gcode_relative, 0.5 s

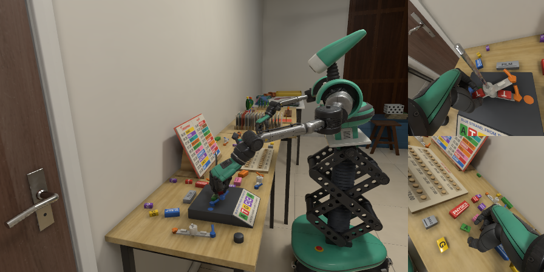R 450 -195 64, -7 16 -98, 90 44 1, 21, tips 15 22 124, 15 72 125, 6 44 74, -10 40 66, -21 39 60. L 495 732 86, 11 -15 -98, -82 -58 0, 6, tips 16 -32 124, 16 -61 125, 7 -45 65, -10 -42 58, -22 -41 53. Base. Camera 253 1570 519, 32 -91 -25, -95 -32 -4

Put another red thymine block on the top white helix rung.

T1 G91 G1 X8.1 Y20.5 Z-45.6 A0.0 B0.2 C3.8 S9.4
T1 M100 (thumb) 0.2 7.2 -1.5
T1 M100 (index) 0.2 -7.1 -1.4
T1 M100 (middle) 0.1 -0.3 -2.7
T1 M100 (ring) 0.0 0.0 -2.1
T1 M100 (little) -0.6 0.9 -1.8
T2 G91 G1 X-0.5 Y0.7 Z3.4 A0.0 B0.0 C0.0 S15.9
T2 M100 (thumb) -0.1 10.2 0.1
T2 M100 (index) 0.1 -10.1 0.2
T2 M100 (middle) 0.0 0.0 1.9
T2 M100 (ring) 0.1 1.0 1.0
